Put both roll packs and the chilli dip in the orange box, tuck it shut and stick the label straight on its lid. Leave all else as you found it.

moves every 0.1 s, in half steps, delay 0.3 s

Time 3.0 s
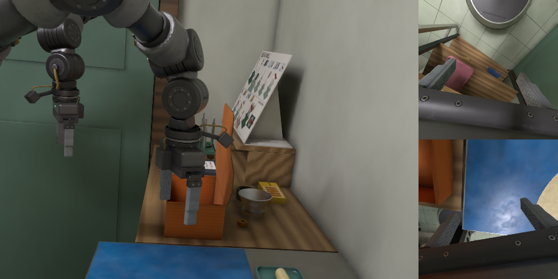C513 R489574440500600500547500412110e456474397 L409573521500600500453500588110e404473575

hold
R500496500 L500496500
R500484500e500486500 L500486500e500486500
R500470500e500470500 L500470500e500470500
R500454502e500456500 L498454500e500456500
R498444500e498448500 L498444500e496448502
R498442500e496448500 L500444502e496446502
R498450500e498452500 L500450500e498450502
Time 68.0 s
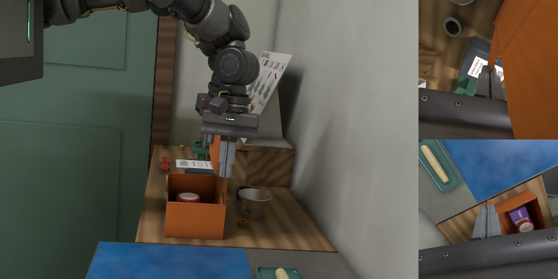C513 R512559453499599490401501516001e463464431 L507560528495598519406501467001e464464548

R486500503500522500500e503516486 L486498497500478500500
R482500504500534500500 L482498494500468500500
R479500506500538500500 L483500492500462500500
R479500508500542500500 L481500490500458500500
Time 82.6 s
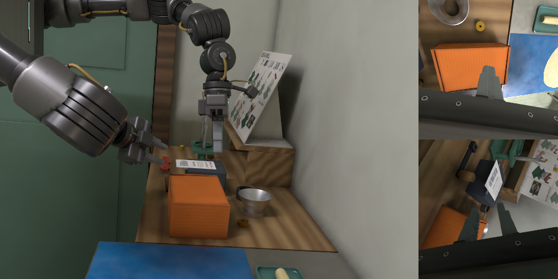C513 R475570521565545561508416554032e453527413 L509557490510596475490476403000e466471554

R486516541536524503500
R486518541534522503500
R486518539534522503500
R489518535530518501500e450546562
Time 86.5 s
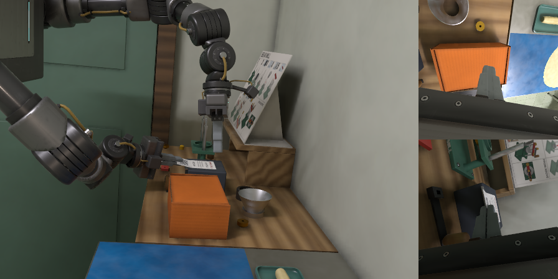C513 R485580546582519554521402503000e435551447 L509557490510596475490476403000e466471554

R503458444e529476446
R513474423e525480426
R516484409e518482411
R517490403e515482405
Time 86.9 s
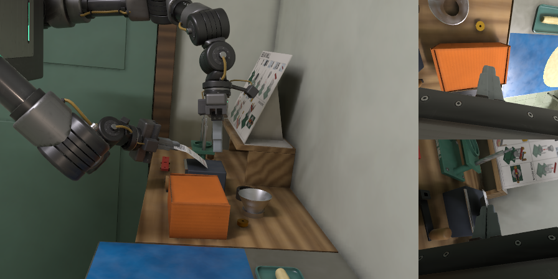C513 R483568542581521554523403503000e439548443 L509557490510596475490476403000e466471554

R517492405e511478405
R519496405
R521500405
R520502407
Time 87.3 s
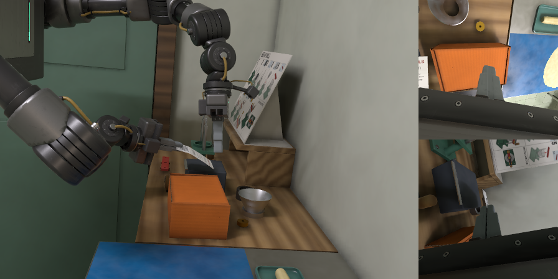C513 R486564522581521554523403503000e444543422 L509557489510596475490476403000e466471554

R518504407e496466409
R516508411500498500500
R513512421
R505526442
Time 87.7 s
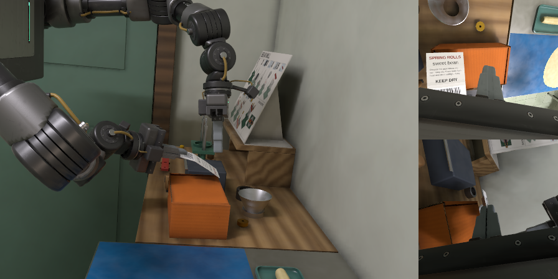C513 R489565506581521554523403503000e443540408 L509557489510596475490476403000e466471554

R497536466
R491542487
R488542497e487522507
R488536499e491520509
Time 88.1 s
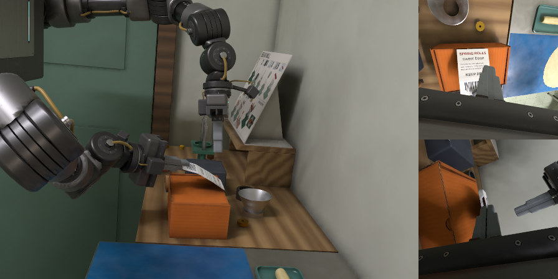C513 R491569491581521555523403503000e440535393 L509557489510596475490476403000e466471554

R490528499e491516507
R494514499e493510505
hold
R498502500
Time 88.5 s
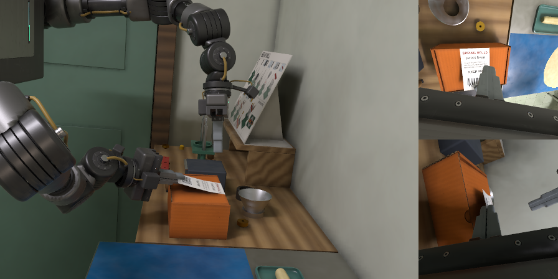C513 R489576491581521555523403503000e438539394 L509557490510596475490476403000e466471554

hold
hold
R498500500 L500522500
R494500499 L500546502502500498500
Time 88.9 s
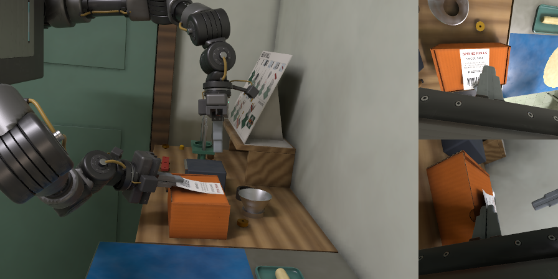C513 R489577491581521555523403503000e437540394 L509557489510596475490476403000e466471554

L500566502
L502566500
L502556502
L500542502
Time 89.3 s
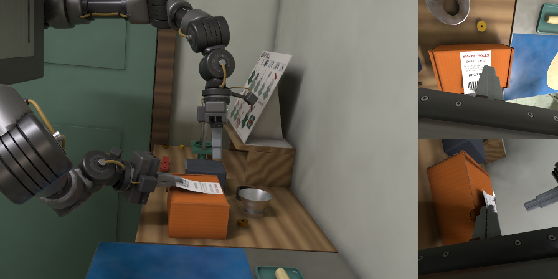C513 R488577491581521555523403503000e437540394 L509563490510597476490477403000e467474553

L500530502
L498528500
L500526500
L500526500e501510492
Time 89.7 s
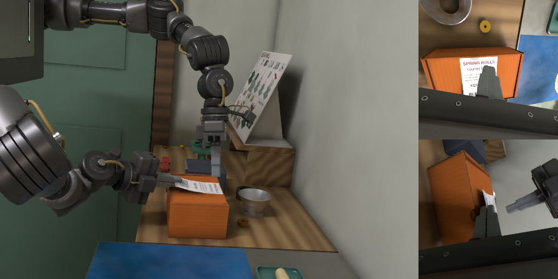C513 R488577491581521555523403503000e437540394 L509574490510597476490477403000e467482552

L500524500e501510492
L500522500
hold
R500500500500500500510 L500508500
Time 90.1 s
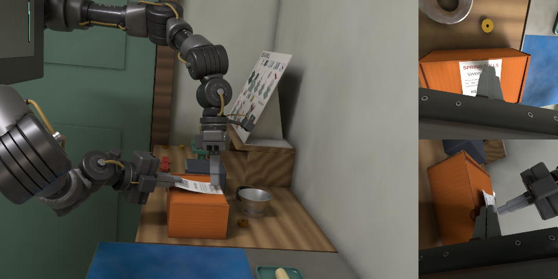C513 R488577491581521555523403503000e437540394 L509578490510597476490478403000e467485551

R500496500
R500494500
R498496500
R496498498
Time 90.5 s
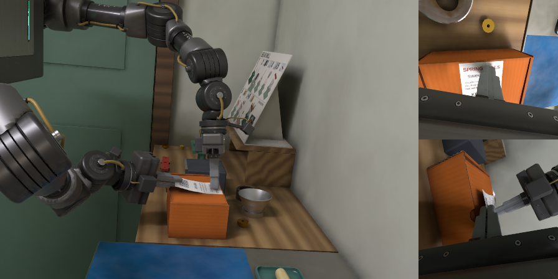C513 R488577491581520555523403503008e437540395 L510580490511597476490477403000e467486550

R485500491
R474500482
R466498475
R467494469500500500513
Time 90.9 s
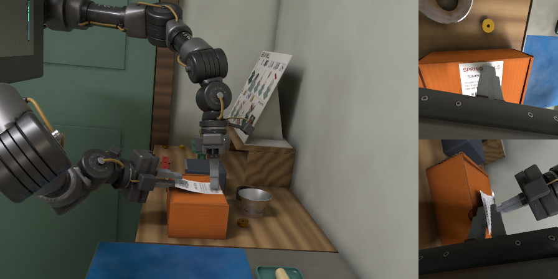C513 R487576490581521555523403503010e437539394 L510580490511597476490477403000e467486550

R468490457
R469482445500500500530e478488450
R470476433e478478438
R472472427500500498522e472472433
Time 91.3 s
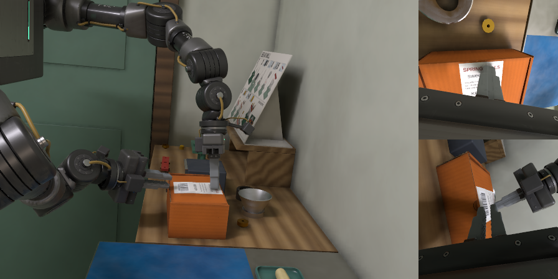C513 R481575485581521555523403503010e433541390 L510580490511597476490477403000e467486550

R476474436e469472439
R481478448
R489488471
hold
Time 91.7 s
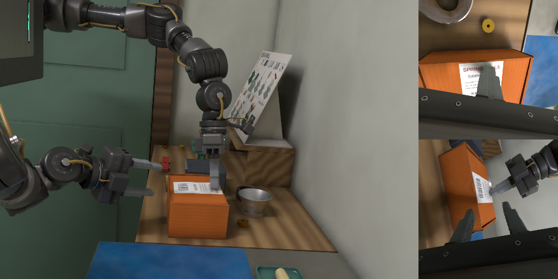C513 R474570471581521555522403504051e427536375 L510580490511597476490477403000e467486550

hold
hold
hold
L494490499
L486476499
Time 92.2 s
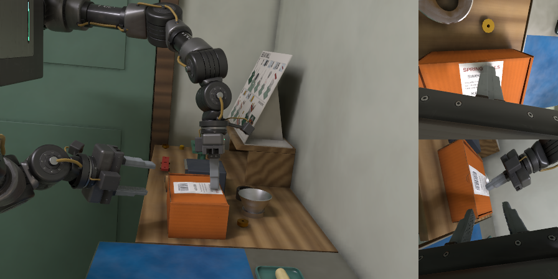C513 R473569467581520555522403503051e425534372 L510580490511597476490477403000e467486550

L470474497
L456486496
R498498500 L456506496
L470516497
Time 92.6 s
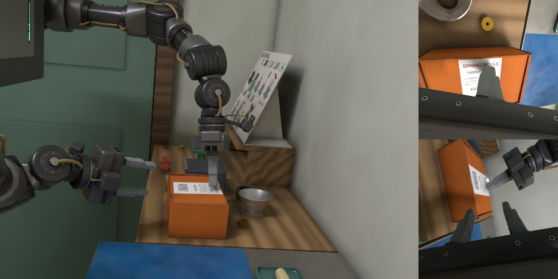C513 R473569467581520555522403503051e425534372 L508577490511597476490477403000e467484551

L486524499
L496526500
L498518500
hold
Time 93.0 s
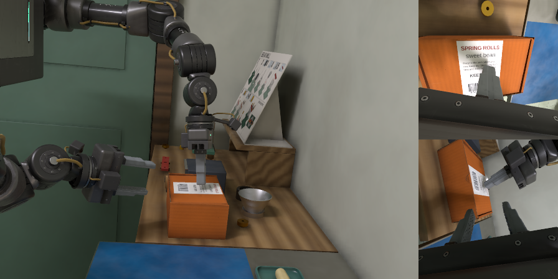C513 R473568467581520555522403503051e425534372 L501578489511597476490477403000e467484554

L498508500502500500500
L498506500
L494490499
L486476499
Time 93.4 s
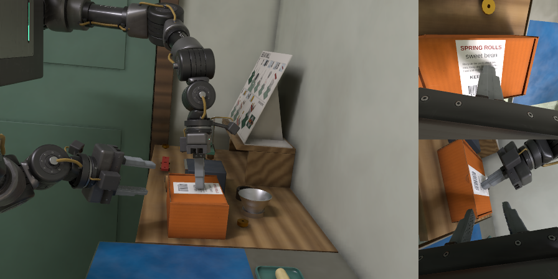C513 R473568467581520555522403503051e425534372 L501580489511597477490478403000e467485554

L470476497
L458488496
L458504496
L470516497
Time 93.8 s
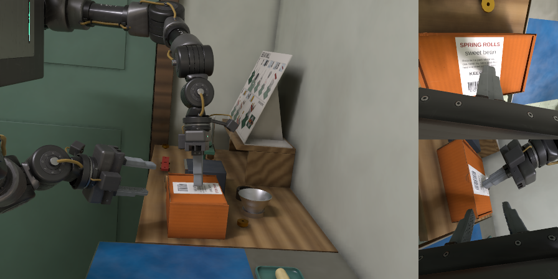C513 R473569467581520555522403503051e425534372 L499578489511597477490478403000e467484554

L484524499
L494526499
L500516500
hold
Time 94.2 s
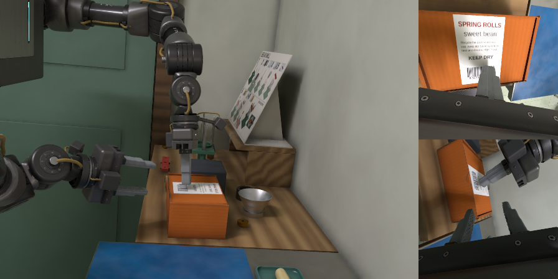C513 R473568467581520555522403503051e425534372 L492579488511597477490478403000e467484556

L500508500
Le500500496
hold
hold
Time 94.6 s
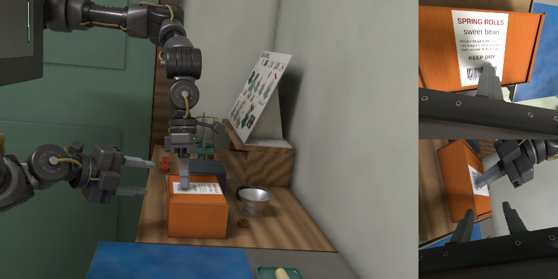C513 R473568467581520555522403503051e425534372 L492580488511597477490478403000e467486556

hold
L500486500
L500462500
L500434500
L498420504500500500522
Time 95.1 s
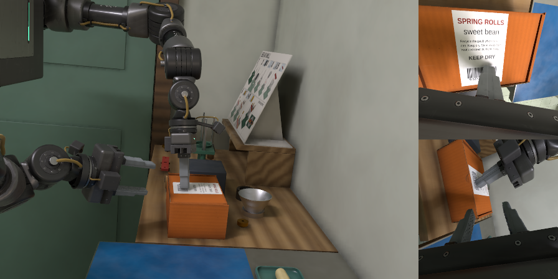C513 R473568467581520555522403503051e425534372 L492581488511597477490478403000e467485556

L494418520
L488424541500500500536e494436548
L484430565e490438569
L480430583500500500520
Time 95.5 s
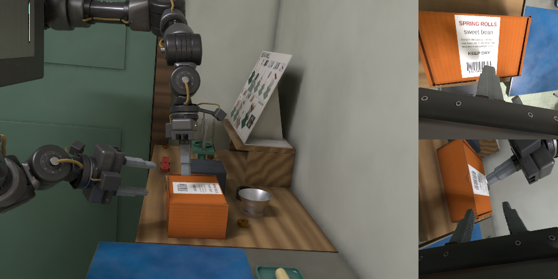C513 R473569467581520555522403503051e425534372 L492570488511597477490478403000e467478558

L476434590
L474440590500500502504
L479454576
L485468555
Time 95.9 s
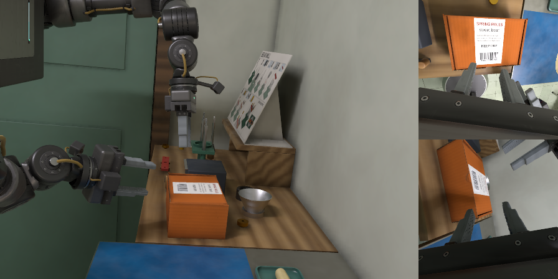C513 R473569467581520555522403503051e425534371 L489556499511597477490478403046e465466570

L493482530
hold
hold
hold
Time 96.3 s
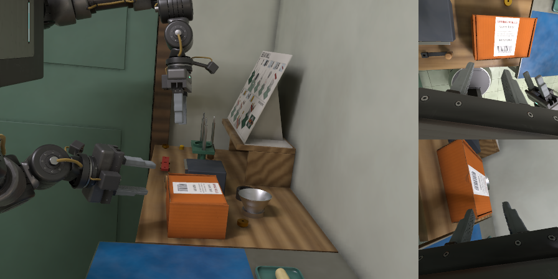C513 R473568467581520555522403503051e425534371 L485546514511597477490478403050e461459586

hold
hold
hold
hold
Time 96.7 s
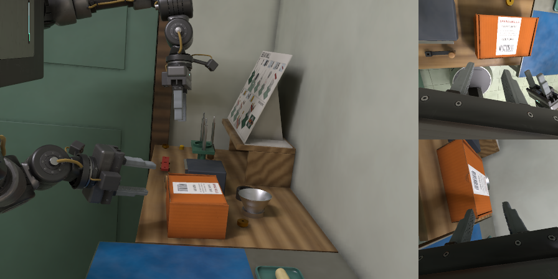C513 R473569467581520555522403503051e425534371 L484545515511597477490478403050e460459587

hold
hold
hold
hold
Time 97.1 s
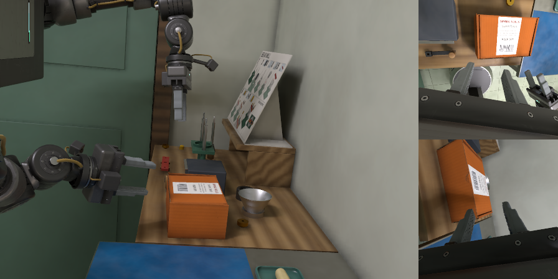C513 R473568467581520555522403503051e425534372 L484545515511597477490478403050e460459587

hold
hold
hold
hold
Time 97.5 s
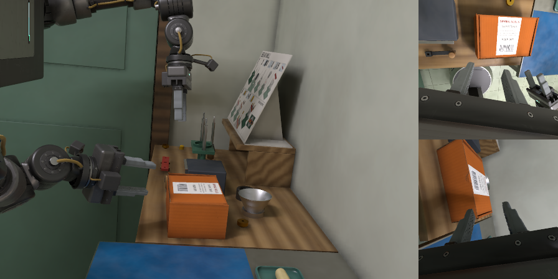C513 R473569467581520555522403503051e425534372 L484545515511597477490478403050e460459587

done
